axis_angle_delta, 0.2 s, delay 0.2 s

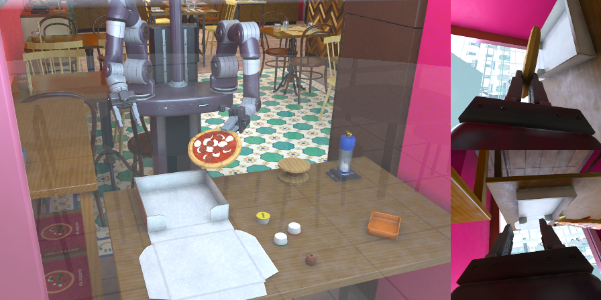R 362 -266 1025, 65 15 -74, -21 98 1, 55. L 481 69 1004, 70 -69 -20, -14 14 -98, 19. Base. Camera 1982 -391 1610, -88 27 -40, 29 96 1

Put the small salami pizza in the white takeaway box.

right position: 0.0 0.0 0.0
left position: 0.0 0.0 0.1; rotation: -0.67 -0.74 -0.01 0.4; gripper: 1.7
base: 6.1 -9.4 1.7
